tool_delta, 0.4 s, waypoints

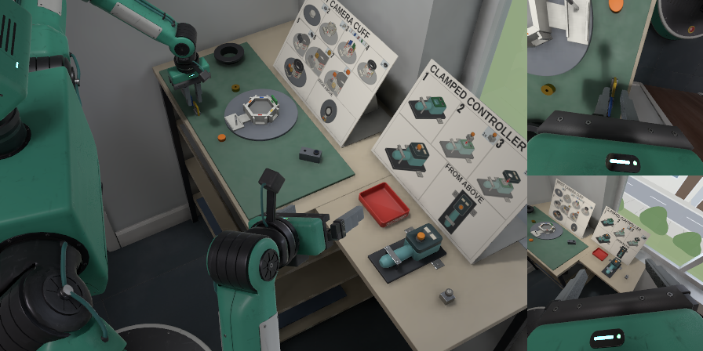R 60 709 525, 54 48 69, 83 -42 -36, 110. L -254 1100 1246, 0 100 0, -89 0 -45, 21. Base. Camera 2023, -3 76 65, 100 4 0

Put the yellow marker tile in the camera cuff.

R500500500500500500500 L501497519501500499500 B500500500
